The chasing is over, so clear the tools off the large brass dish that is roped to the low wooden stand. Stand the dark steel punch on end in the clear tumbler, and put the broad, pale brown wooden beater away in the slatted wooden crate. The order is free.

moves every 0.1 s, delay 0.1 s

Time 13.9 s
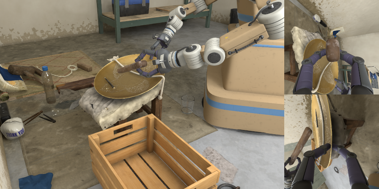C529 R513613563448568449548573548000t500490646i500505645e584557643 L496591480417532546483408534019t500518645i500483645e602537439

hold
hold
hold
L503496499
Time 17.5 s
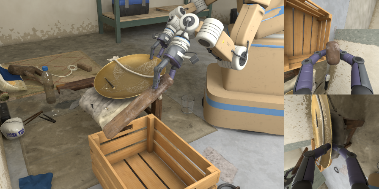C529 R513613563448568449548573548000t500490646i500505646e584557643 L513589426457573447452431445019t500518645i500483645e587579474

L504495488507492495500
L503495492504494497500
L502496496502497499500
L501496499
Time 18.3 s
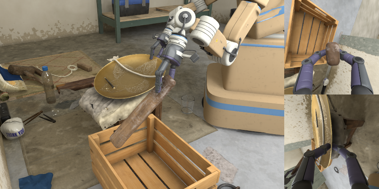C529 R513613563448568449548573548000t500490646i500505646e584557643 L515589422467580450454441434019t500518645i500483645e578574476

L501501500498498500500
L501506501495496499500
L501516502492494497500
L501526503491492496500
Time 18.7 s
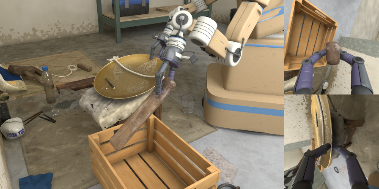C529 R513613563448568449548573548000t500490646i500505646e584557643 L515592422473578444456438435019t500518645i500483645e583574470

L501539503491492496500
L501548503492493497500
L502554501
L502555500499498500500
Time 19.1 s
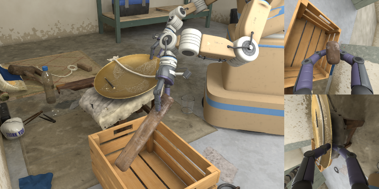C529 R513613563448568449548573548000t500490646i500505646e584557643 L515610422483573433458433438019t500518645i500483645e589569461

L502553500
L501551500
L500541500500501502500
L500531501
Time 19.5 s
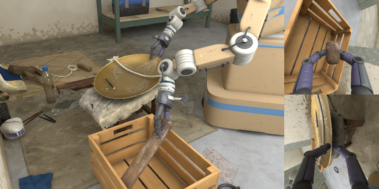C529 R513613563448568449548573548000t500490646i500505646e584557643 L516633422484573433459434438019t500518645i500483645e588566458

L499524502502499503500
L500517502504496504500
L501510502506493505500
L502503502508490507500
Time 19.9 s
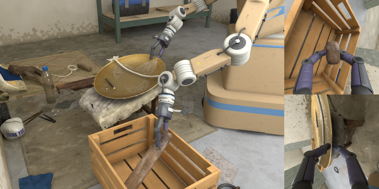C529 R513613563448568449548573548000t500490646i500505646e584557643 L516644422485574435463435434019t500518645i500483645e585567461

L502500502510487508500
L503500502511486508500
L503500502511487509500
L504499501510487509500
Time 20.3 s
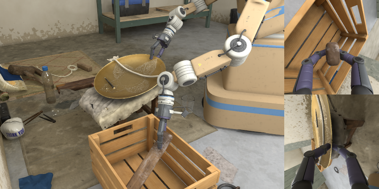C529 R513613563448568449548573548000t500490646i500505646e584557643 L517645423487582444483443420019t500518645i500483645e585569463

L504499502510486508500e501506506
L504500502510486508500e501506506
L505500501510487509500e503506504
L505501502510488510500e505506502
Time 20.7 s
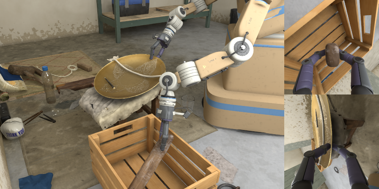C529 R513613563448568449548573548000t500490646i500505646e584557643 L518647423488588454506455411019t500518645i500483645e586571464

L505501503510488510500e507507503
L506502503510488511500
L506502502510488511500
L506503502510488511500
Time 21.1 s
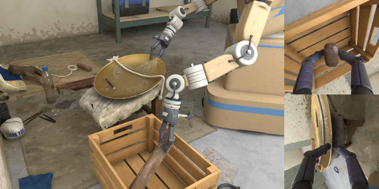C529 R513613563448568449548573548000t500490646i500505646e584557643 L520649424482592465528471409019t500518645i500482646e590574465

L506502502510488511500
L506503503510489511500
L506504502509490509500
L505507502508492507500
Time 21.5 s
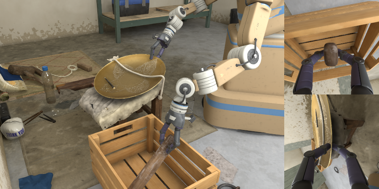C529 R513613563448568449548573548000t500490646i500505646e584557643 L522651425473593475546490412019t500518645i500482646e595577467

L504512502507494503500
L503516502505497500500
L501515501503499498500
L501513500502499497500t500477490i500532484
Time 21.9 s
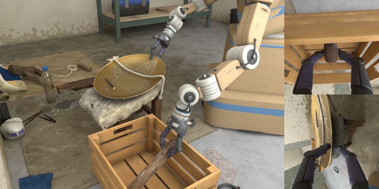C529 R513613563448568449548573548000t500490646i500505646e584557643 L523658426472594482553499415019t500518645i500482646e592577468

L501506500t500492497i500512496
Lt500501500i500499500
Lt500503500i500497500
Rt500511495i500493497 Lt500505500i500496500
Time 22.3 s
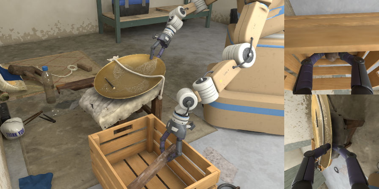C529 R513613563448568449548573548000t500490646i500505646e584557643 L523661426474595482554499416023t500520645i500480647e590576467

Lt500518500i500483500
Lt500519500i500480500
Lt500514500i500484500
Li500492500
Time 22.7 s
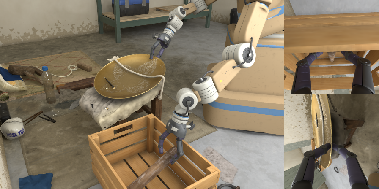C529 R513613563448568449548573548000t500490646i500505646e584557643 L523661426474595482554499416059t500538645i500463647e590576467

Li500498500
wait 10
L500498501
hold
L500498501
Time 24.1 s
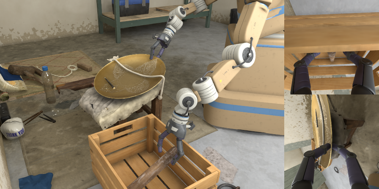C529 R513613563448568449548573548000t500490646i500505646e584557643 L523661426474595482554499416062t500539646i500461647e590576468

hold
hold
L502490502501501500500
L503482504502501500500
L503474504
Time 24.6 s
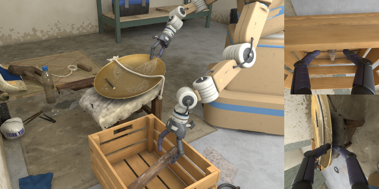C529 R513613563448568449548573548000t500490646i500505646e584557643 L523659426474595483553500415062t500539646i500461647e590576467

L503469502
L503465501
L503463502e501503504
L505457504e495504508
